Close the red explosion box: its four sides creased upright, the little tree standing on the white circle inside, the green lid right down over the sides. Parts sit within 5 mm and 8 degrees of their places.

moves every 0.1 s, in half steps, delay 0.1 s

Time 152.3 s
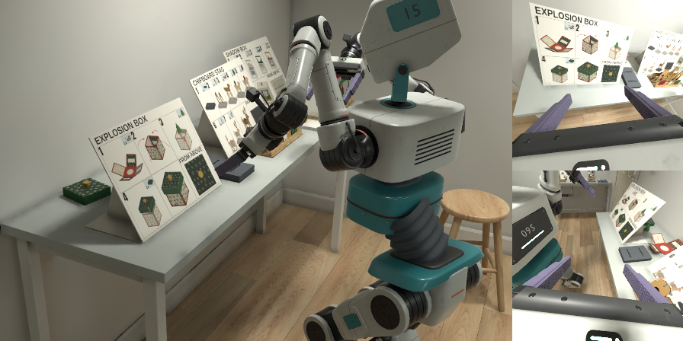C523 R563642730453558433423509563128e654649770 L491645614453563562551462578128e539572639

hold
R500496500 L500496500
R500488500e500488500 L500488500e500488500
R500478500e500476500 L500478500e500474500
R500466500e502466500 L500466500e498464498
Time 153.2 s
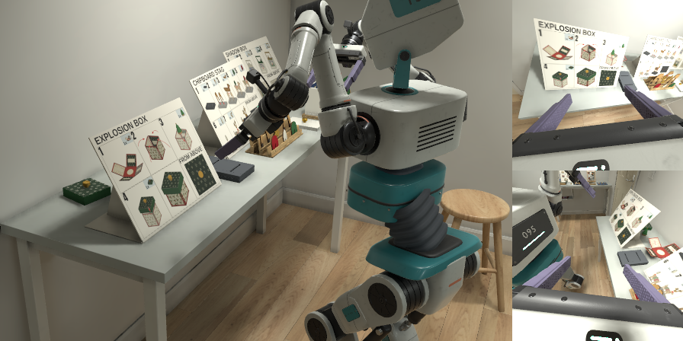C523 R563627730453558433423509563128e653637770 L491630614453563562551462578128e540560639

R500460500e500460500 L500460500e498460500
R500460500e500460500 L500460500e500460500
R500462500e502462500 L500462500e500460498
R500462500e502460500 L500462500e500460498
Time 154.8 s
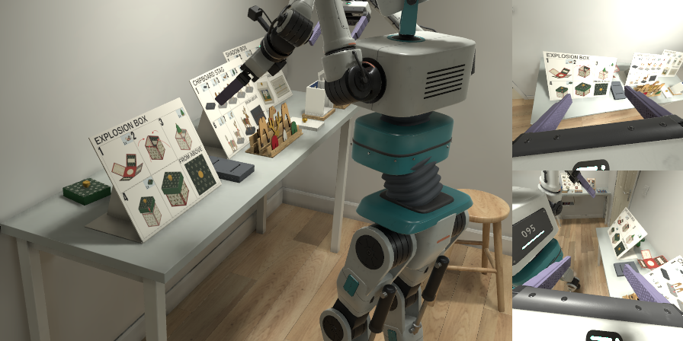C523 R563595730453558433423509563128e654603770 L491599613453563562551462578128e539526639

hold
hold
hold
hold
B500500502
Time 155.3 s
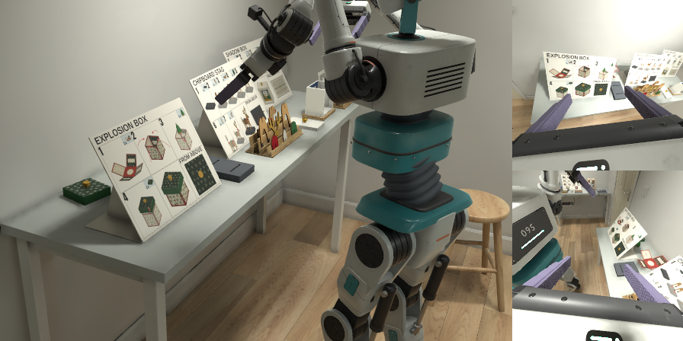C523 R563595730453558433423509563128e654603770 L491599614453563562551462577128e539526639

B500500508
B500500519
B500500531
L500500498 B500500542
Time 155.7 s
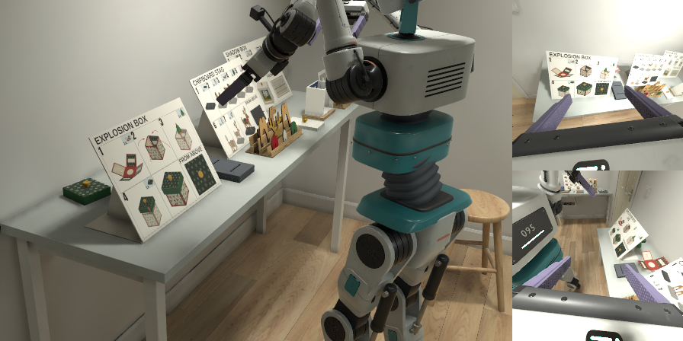C523 R560595728456558431420509560128e647603772 L492599609450563560548462579128e540526635

R498500498 B500500551
L500500498 B500500560
L500500498 B500500566
B500500571
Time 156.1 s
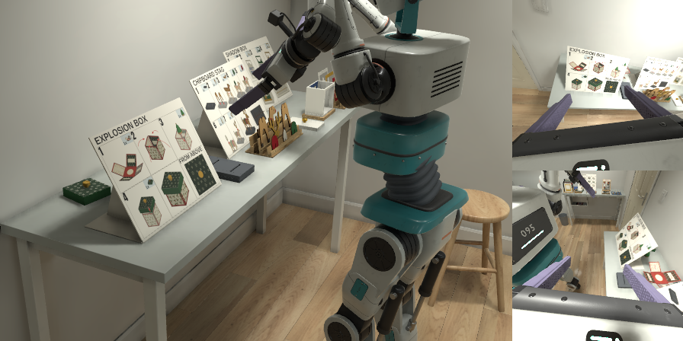C523 R547595717468558425411509545128e623603775 L500599588441563551534462586128e543526621

B500500575
B500500577
L500500498 B500500577
B500500575
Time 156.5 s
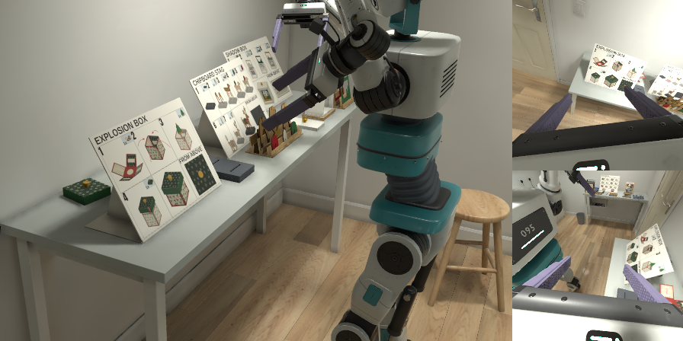C523 R532595699486558420403509524128e593603774 L516599563431563536513462592128e550526604

B500500572
R500498500 B500500566
B500500560
L499500502 B500500552
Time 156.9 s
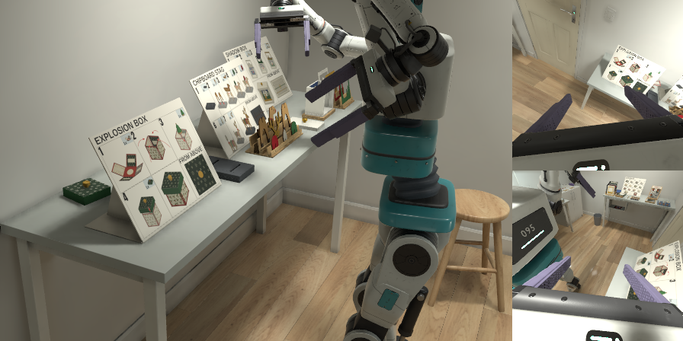C523 R522595680503558418400509503128e567603766 L536599544425563520493462592128e560526592

B500500542
B500500531
R501500503 L499498502 B500500521
B500500510
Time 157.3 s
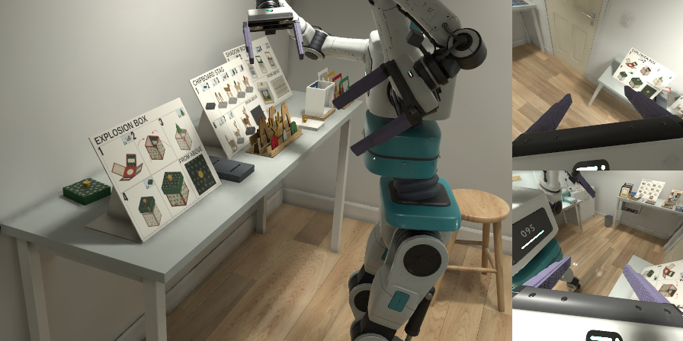C523 R519595669513558419401509491128e554603761 L548599535423563511482462591128e566526587

R501500503 L497500501
hold
L499500502
hold
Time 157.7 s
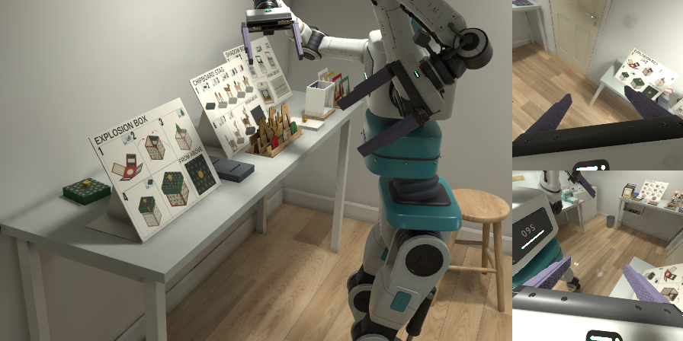C523 R519595668514558419401509490128e554603761 L549599535423563510481462591128e566526587

hold
hold
E487504
E462514
E429526
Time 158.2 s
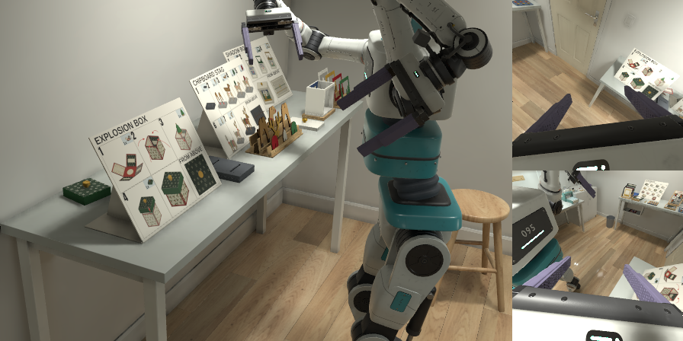C523 R519595668514558420401509490128e554603761 L549599535423563510481462591128e566526587

E397537
E375545
E364548
E368547
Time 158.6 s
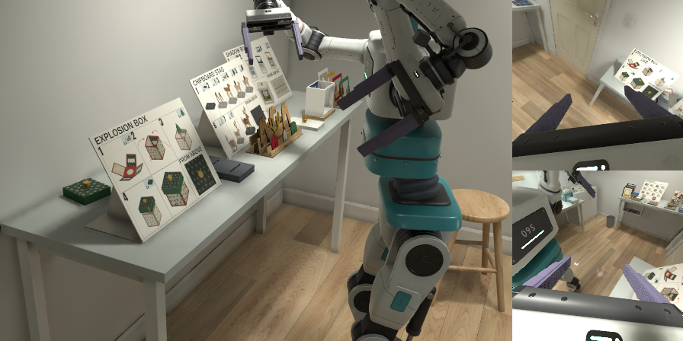C523 R519595668514558420401509490128e554603761 L549599535423563510481462591128e566526587

E385541
E414531
E450518
hold
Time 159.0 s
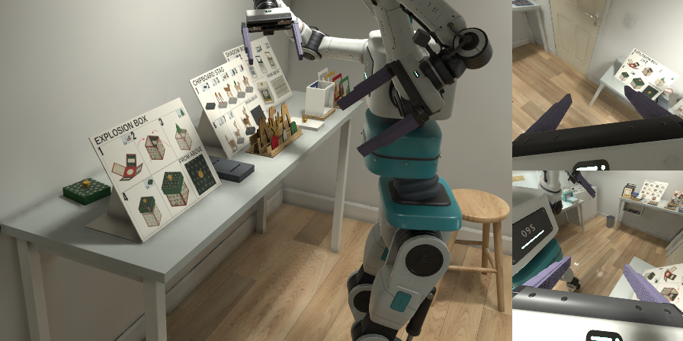C523 R519595668514558420401509490128e554603761 L549599535423563510481462591128e566526587

hold
hold
hold
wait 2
R489504510504512494460 L489496463487496491460
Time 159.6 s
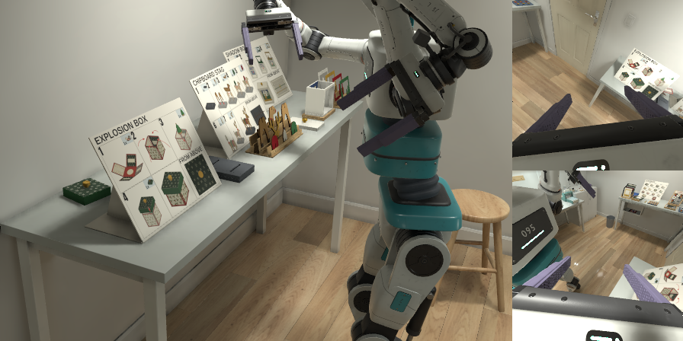C523 R519595668514558420401509490128e554603761 L549599535423563510481462591128e566526587

R478510519505524487460 L482494427475490483460
R472512524506530484460 L476492416470488479460
R472514524507532481460 L478490415468488479500
R473514523507532481460 L479490413469488481500
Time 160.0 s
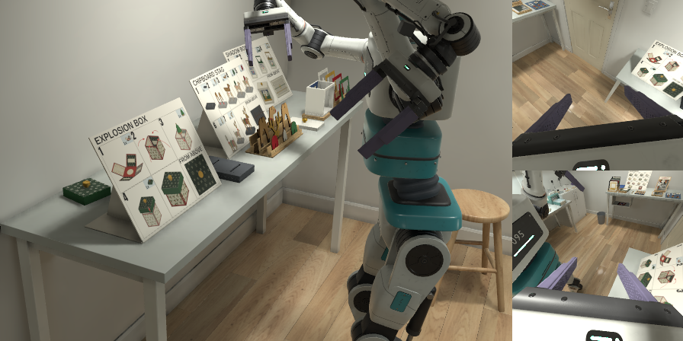C523 R512598673503561421404523514069e558602764 L544597515435575488469489594101e556531589

R472514524505532482460 L479490413469488481460
R471514527505532482469 L476490414468488479460
R471516527505534482500 L471486419467488480460
R471516527503534483500 L461484421466490483460
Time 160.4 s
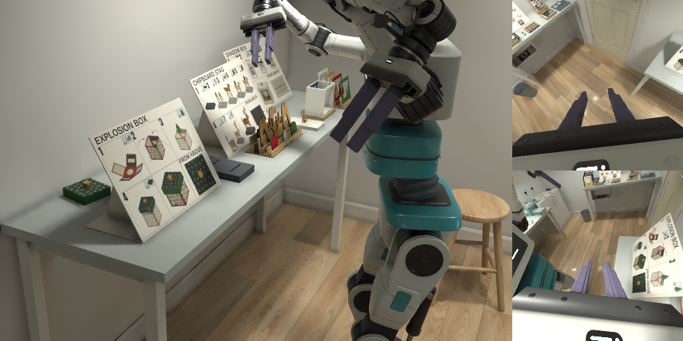C523 R507601678493564423413533536028e561601767 L539594499447578468462512592032e546538590

R473516528502532481500 L452482425466494483468
R473518528502532481500 L448482427466494483500
R471518527502534481500 L448482427466494483500
R473518528502534481500 L446484430466496483500
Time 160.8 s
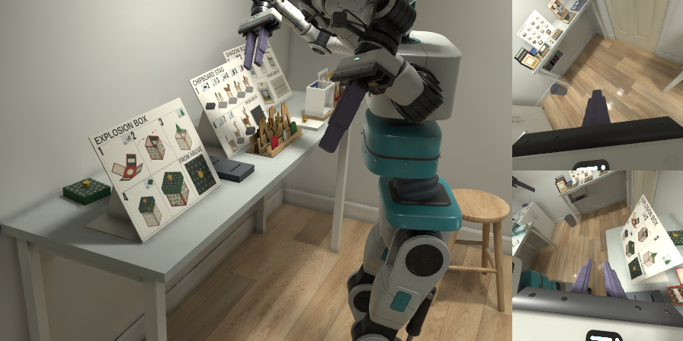C523 R500605685482567428433545559028e564600770 L527590481461573444463543582000e536549591

R473518528501534484500 L442486432464496484500
R473520528500534485500 L436492437464498484500
R473522528501534482500 L429498442464500484500e466560503
R473522528501534482500 L428500445464500484500
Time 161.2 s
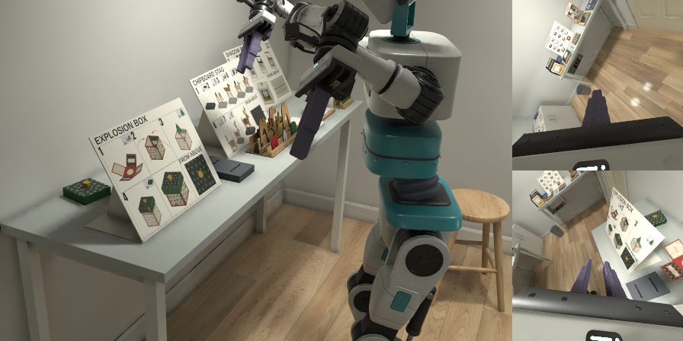C523 R495609691474570433454552572028e567599771 L514589469469562428468565569000e528562591

R473522528499532483500 L430504449464500484500
R474524530499534483500 L432510452464502484500
R474524530499534483500 L433518456463504486500
R475524527498534486500 L439520460463504486500
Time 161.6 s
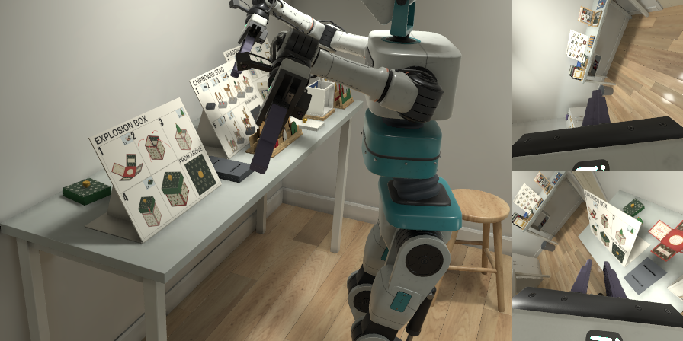C523 R488615698466573441484558580028e568599772 L497592457474542413480586547000e522578589

R475526527498534486500 L443520463464504484500
R478530528497534484500 L447520467465504486500
R475528527497534484500 L454522473465504486500
R475530527498534486500 L460518476465506486500
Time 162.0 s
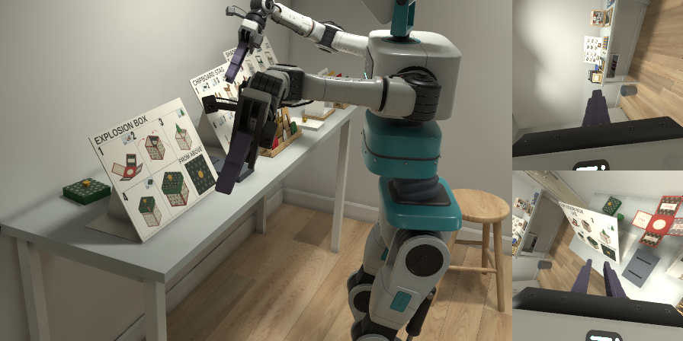C523 R483621704461576449513560579028e569600773 L486596450476520405492597523000e519595587

R477530526498534486500 L465512481465508486500
R477532526498536486500 L469506486463508486500
R477534526498536486500 L471502489464508488500
R478536524496536486500 L471498496465510487500
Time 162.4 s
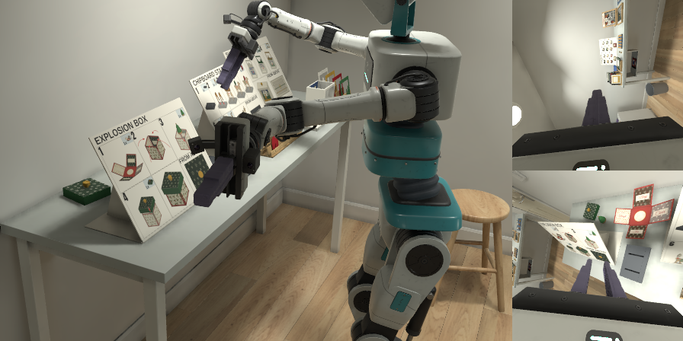C523 R478628709457580457537559572028e569600772 L480598448472500404501600499000e521614582

R478536524496534486500 L473492504465510487500
R478538524497534488500e494498496 L472490511465512487500
R478540524497536488500 L472486515465512486500
R480540523497536488500 L470484521465512486500
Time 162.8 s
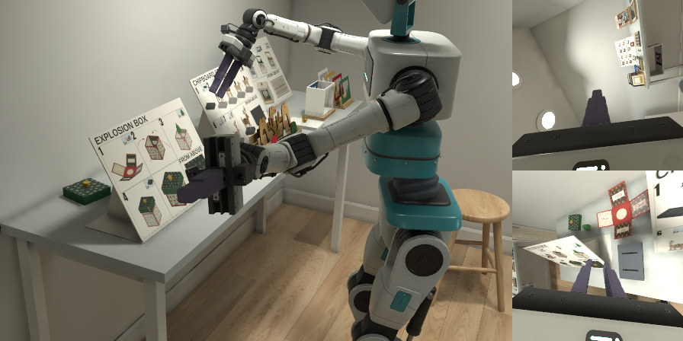C523 R473637715455583467563556555028e567600771 L473595450462476411512595470000e529633575

R481542522499536489500 L469480528467514487500
R481544520499536489500 L468478535468516488500
R480546518498538490500 L468478539466516489500
R479548516498538492500 L464480545467516487500
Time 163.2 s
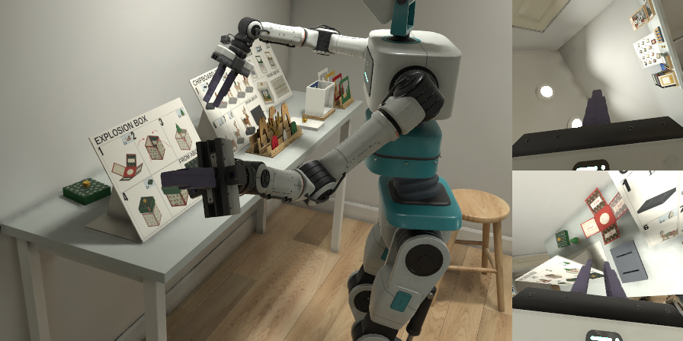C523 R468647719454586479580550533028e564602769 L466590458450460424515583446000e540646566

R481550516499536494500 L463480553467518487500
R483552515499536494500 L463482559467518487500
R483554510499538494500 L461484564469518486500
R482556508500538496500 L461486569470520488500
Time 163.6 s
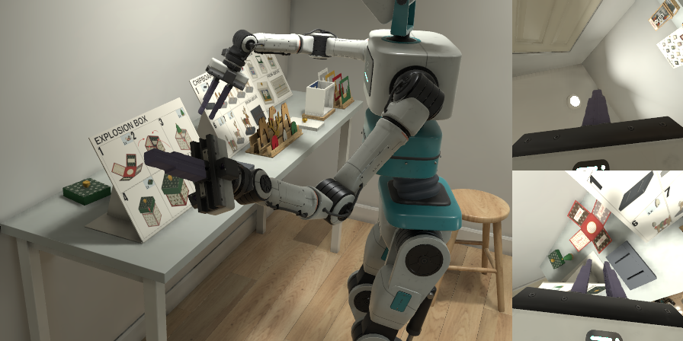C523 R465658722454588490588547512028e560606766 L458587470437451440515568428000e550652557

R484558508503538497500 L460490571470520488500
R484558503504538498500 L461494578469520486500
R482560499503538501500 L462498584469522486500
R482564495503538503500e471520465 L463502586469522486500
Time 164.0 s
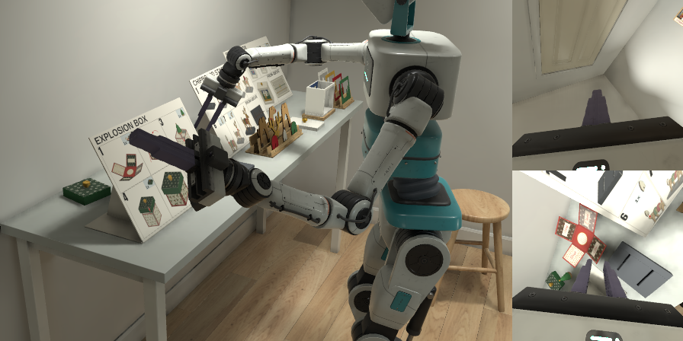C523 R461671722455589504588545487028e555611760 L450586487424446462509548413000e558653549

R483562492504536505500 L463504588471522485500
R486552489505532506500 L466508593471522485500
R490544487503526507500 L471512590474520486500
R494524492503514505500 L484510556483512492500
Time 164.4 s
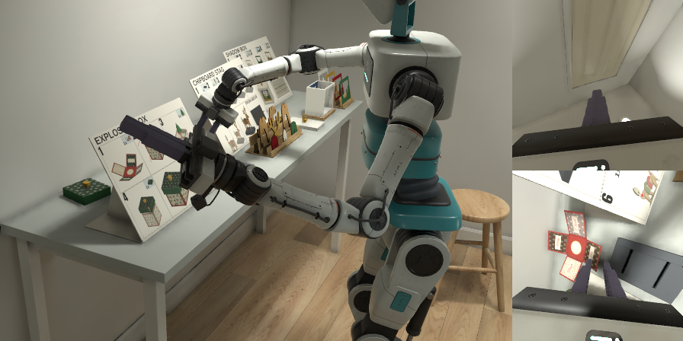C523 R458683720454587518581549468028e549616752 L442587507415450486499528404000e564651541

R498508496 L495504518
hold
hold
hold
hold
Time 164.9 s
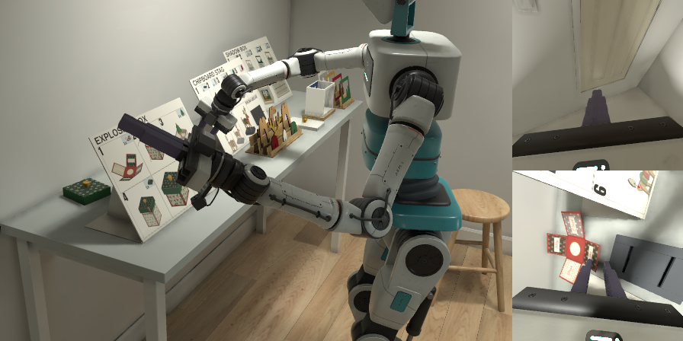C523 R457684720454586519580550467028e549616751 L442588509414450489497526403000e564651541

L500498500
hold
L500498500
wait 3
R492514506
R485528509
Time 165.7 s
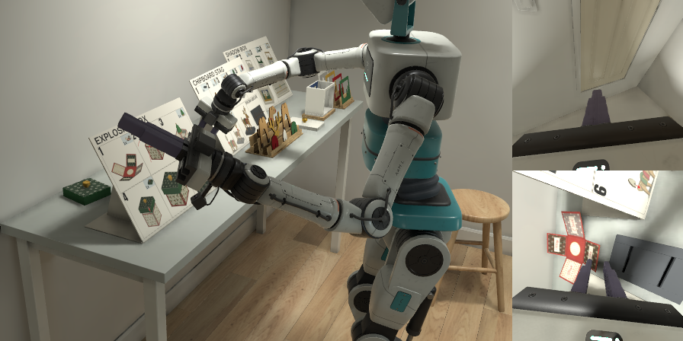C523 R456686721454587519580550467028e549617751 L442588509414450489497526403000e564651541

R478536510
R476538509
R478536510
R482530508500500500500
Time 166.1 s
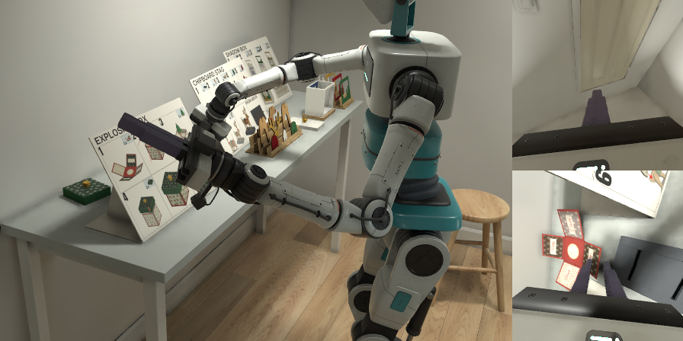C523 R451694723454587519580550467028e547620746 L442588509414450489497526403000e564651541

R489516505
R496504502
hold
R500500500500500500472
hold
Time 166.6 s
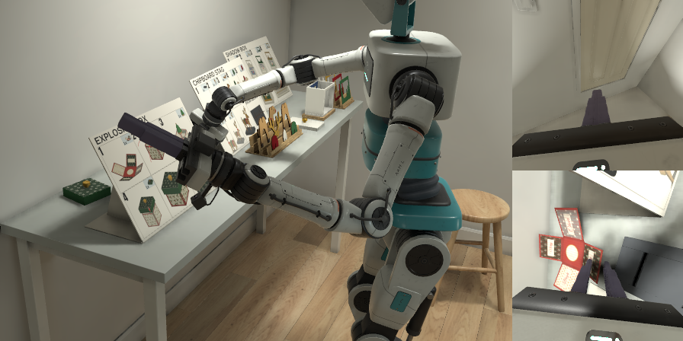C523 R450695723454587519580550467028e546621745 L442588509414450489497526403000e564651541

hold
hold
hold
hold
hold
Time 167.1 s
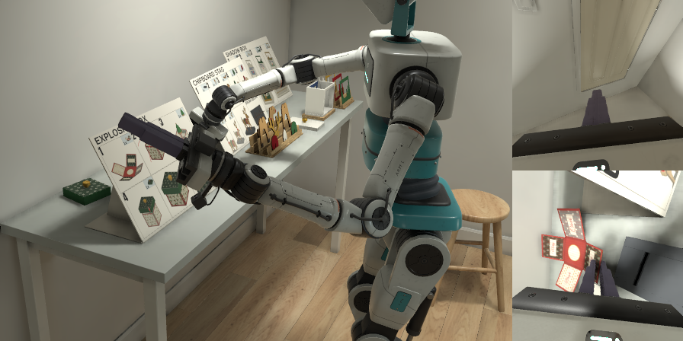C523 R450694723453586520579551467010e546621745 L442588509414450489497526403000e564651541

hold
hold
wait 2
L498502501
hold
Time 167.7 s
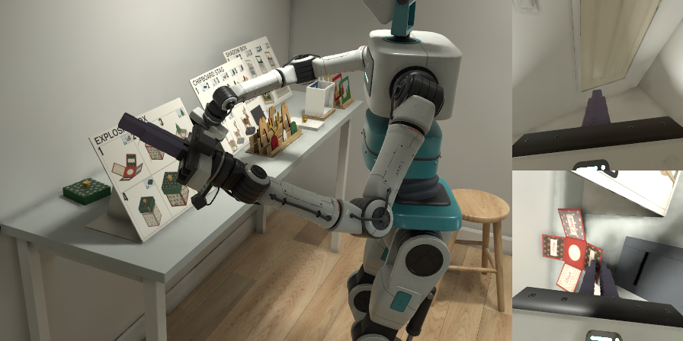C523 R450694723452586520579552467010e546621745 L442588509414450489497526403000e564651541

hold
hold
R495494503 L487510543488510492500
R484478508 L479520587478520486500
R475470512 L477526603473522484500
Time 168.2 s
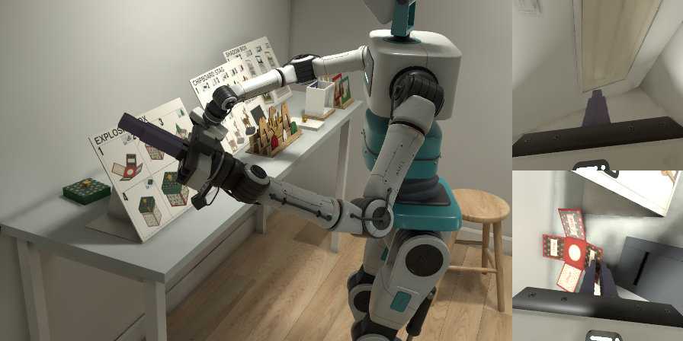C523 R449691724453586520579551467008e546619745 L440589515412453496493520402000e567649537

R475472512 L478530605471522485500e515468460
R494464505498498496500 L483536605471522485500
R517450494499496498500 L489540604473522484500
R526432490501494502500 L493540605473524484500
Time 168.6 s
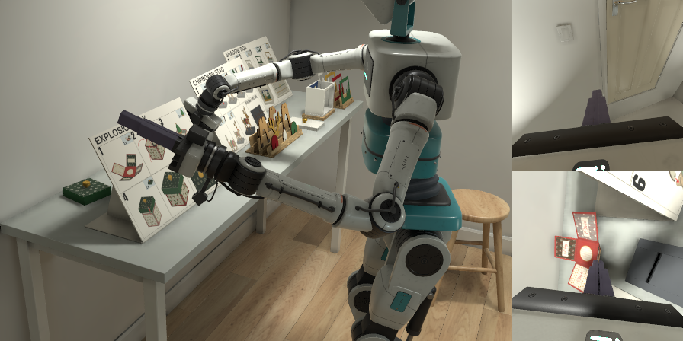C523 R446683725453586519580551468001e545615746 L436596538408465520478501402000e569643530

R532430487501494502500 L495540604473524484500
R530424488501494502500e516462534 L502546603471522485500
R527418492502492504500 L508552602471522485500e497452470
R520410495503490507500 L512552602473522484500
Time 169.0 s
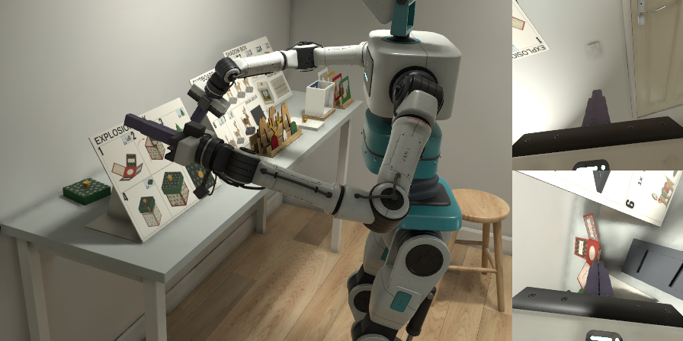C523 R453664722449584517580554473000e549608754 L436608564411485543459482410000e569634524

R513406499502488510500 L516554601471522485500
R502406504502486510500 L520556599471522485500
R493406510503484512500 L525558596471522485500
R490404511503480516500 L530558592470522488500e479456492
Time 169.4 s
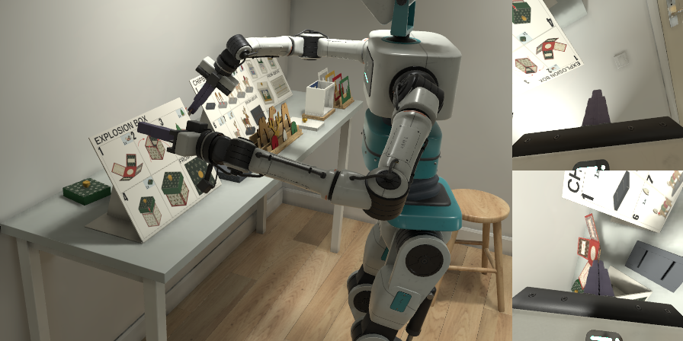C523 R454643723441579513577561483000e553601759 L440620586419505558443470423000e565624521

R492404510501476517500 L535560590470522488500
R503408505500472515500 L539560588470520488500
R516410497500470513500e538474533 L540562587468520488500e487486501
R534418488501466511500 L547560586468522488500e471490513
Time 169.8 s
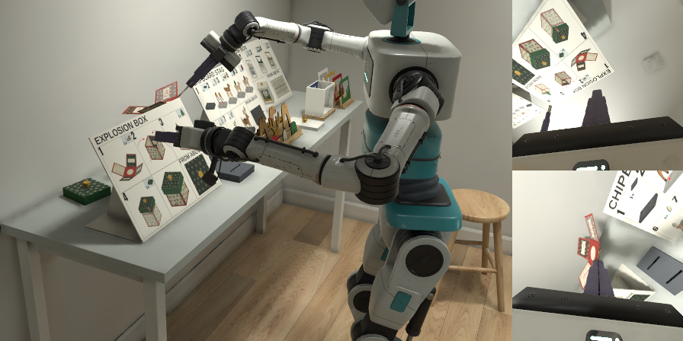C523 R455623724430572500572570499000e560596766 L448633606430526566430459442000e560618521

R551428481501464506500 L551558582469520490500
R563440475499464503500 L554556579468520493500
R572450471499464498500 L558554577466520494500
R581462469502464495500 L561552575467520495500
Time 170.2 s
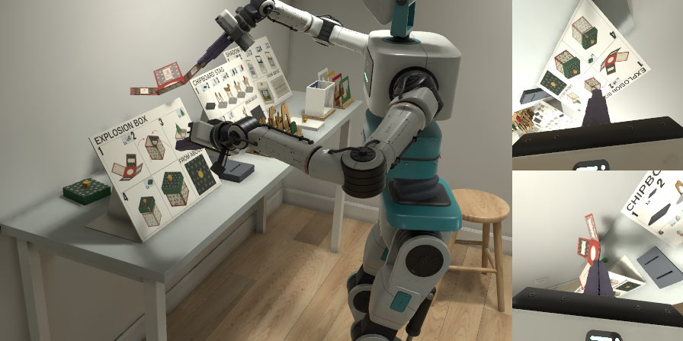C523 R466610720430569484568572516000e570593773 L459644621441544567421453461000e553618526

R587472468503464492500 L564548572468520497500
R591484469502466490500 L569544567468520502500
R594494470504466489500 L572540566469520504500
R595504471507466486500e527490512 L574536565469520505500
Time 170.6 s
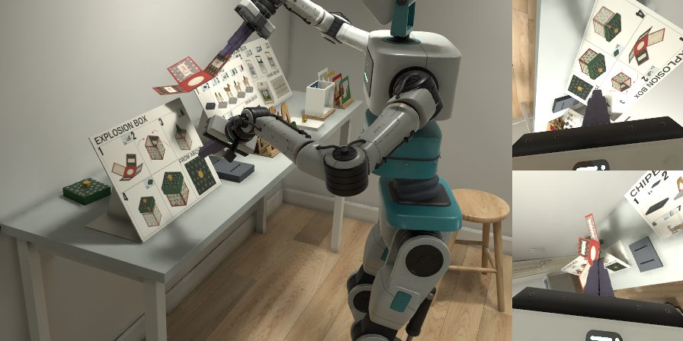C523 R485604713440573468564568535000e577592777 L473655637451561562417446486000e546620532

R595512471509468482500 L577532561468522508500
R592522470511470482500 L582528557469522510500
R586528471512472483500 L584524552473522513500
R572526475513476485500 L585522544474522514500
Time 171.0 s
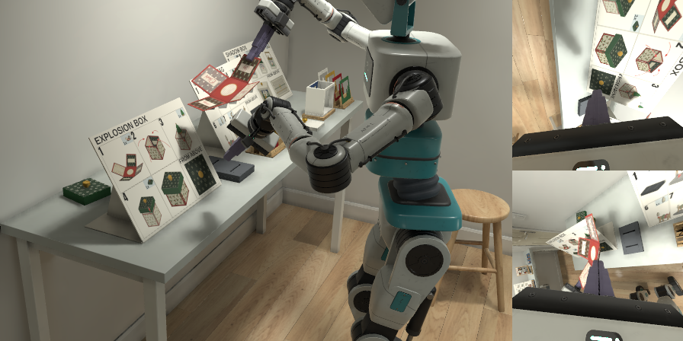C523 R506607707457582462561558555000e581591778 L491661650455571555421440513000e538623542

R553522482510482489500 L585520536474522516500e472506544
R528514489505490491500 L583520523477524517500e479502536
L581522513476524515500
L575524500476522515500
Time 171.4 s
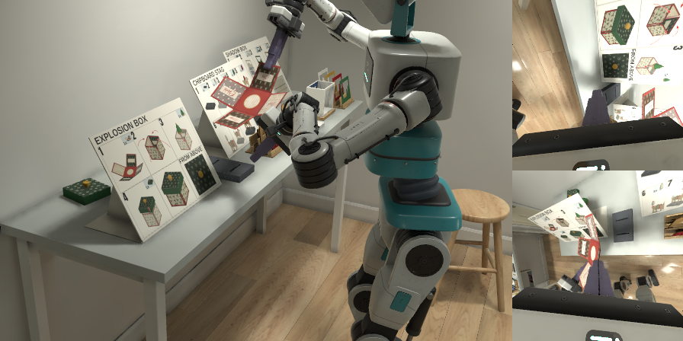C523 R515611703467587462558550565000e580590778 L509666656455575549433435537000e533624550

L565522494478518515500
L540514495488512508500
L512506497496504502500
L501502497
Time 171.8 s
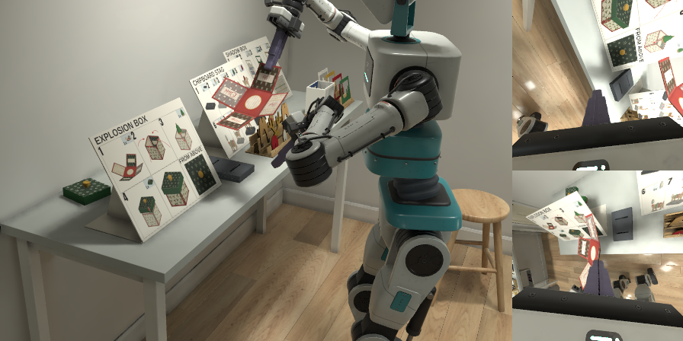C523 R515611703467587462558550565000e580590778 L520670656453576544444435552000e532626554

hold
hold
B502500506
B507500516
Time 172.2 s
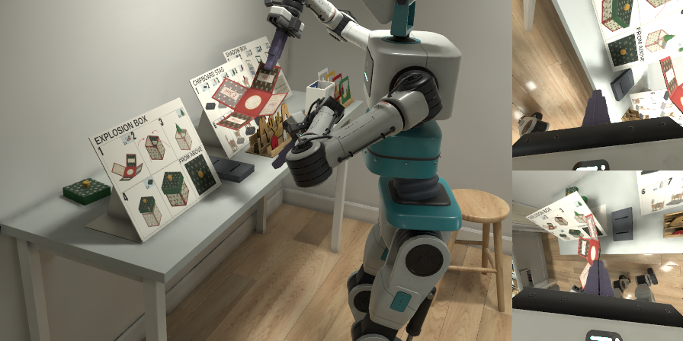C523 R515611703467587462557550565000e579590778 L520670655453577544444436552000e533626553

B512500528
B516501540
R497500497 B520501550
L499500498 B524501558
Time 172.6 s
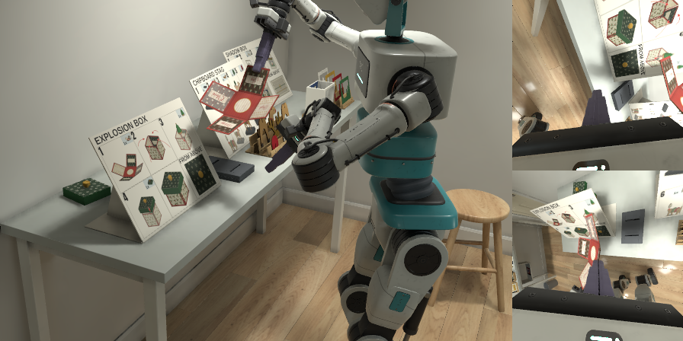C523 R499611688473587458548550572000e557590773 L512669642447576537437436543000e537626544

B527501565
B529502571
L500500498 B530502575
R502500498 B531502576
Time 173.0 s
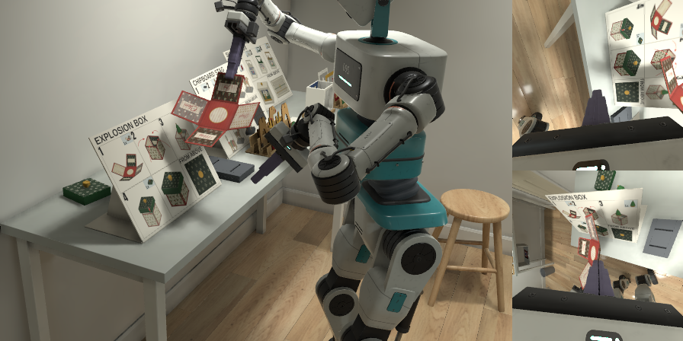C523 R479611662483587453531550581000e518590757 L502670619441577525429436528000e548626530

B531502576
R500500500500500502500 B530503574
B529502571
B527502566
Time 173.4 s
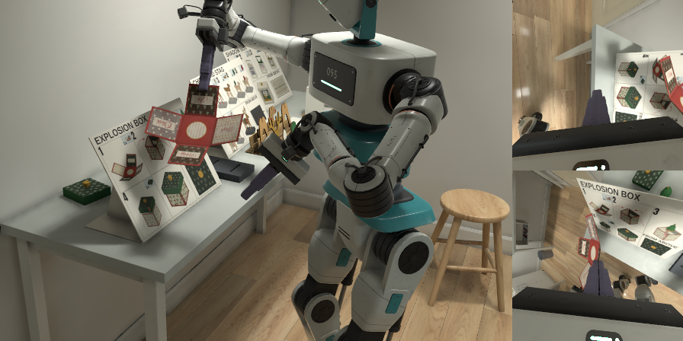C523 R467611634492587451514550586000e482590732 L497670597437577513425436514000e562626517

B524501559
B520501549
B516501540
L501500502 B512500529
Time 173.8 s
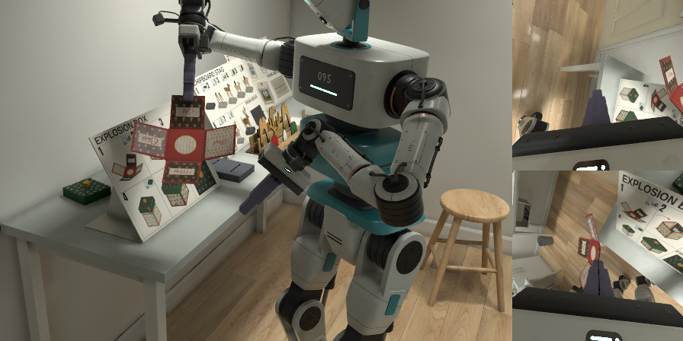C523 R461611611500587450500550587000e461590710 L497670579436577503423436502000e574626511

R501500502 B507500518
R500500506 L499500504
R501498504
hold
